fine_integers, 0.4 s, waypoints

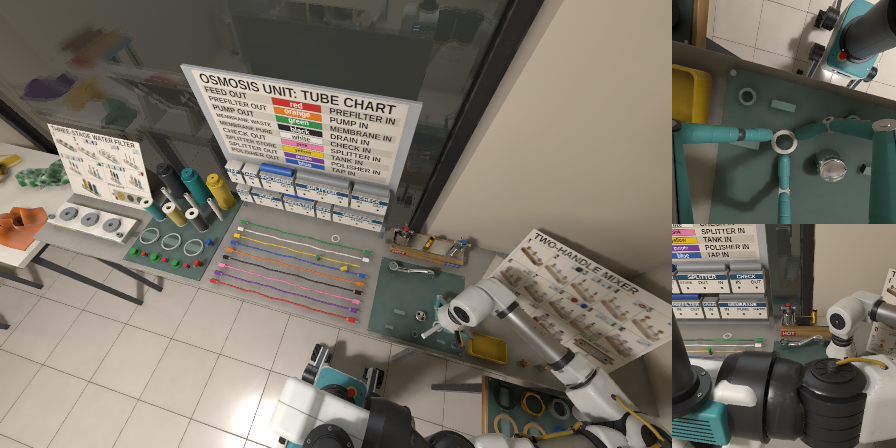R 379 -241 -21, 0 0 -100, 17 99 0, 33, tips 0 -23 167, 20 11 167, -20 11 167. Base. Camera 96 15 974, 47 19 -86, 36 -93 -1
37897,-24100,-2076,-2695,-31279,53,3255,0,-2280,16709,1973,1098,16736,-1965,1124,16732,0,0,0

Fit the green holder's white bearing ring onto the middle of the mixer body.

37903,-24029,-2219,-2684,-31270,-3,1383,0,-1870,16600,1430,869,16559,-1463,839,16555,-2,6,0
